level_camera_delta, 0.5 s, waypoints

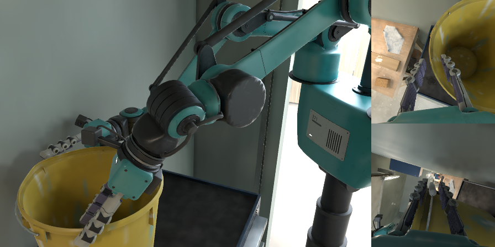R -304 451 714, -62 0 -79, -6 100 5, 30. L -160 426 471, -57 82 -4, -7 0 100, 40. Camera 1652, 0 45 90, 100 0 0

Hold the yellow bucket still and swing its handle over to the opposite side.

R529499580500500500520 L550409513
